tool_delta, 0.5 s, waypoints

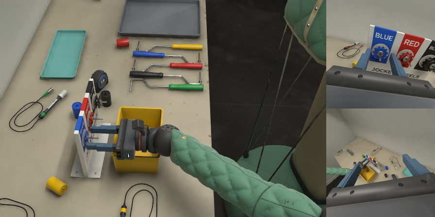R -80 394 1161, -62 40 -68, -73 3 68, 110. L -193 817 689, -100 0 5, 5 1 100, 49. Camera 1762, 0 71 70, 100 0 0

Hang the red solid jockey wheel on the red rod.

R500500500 L503501461492488490500
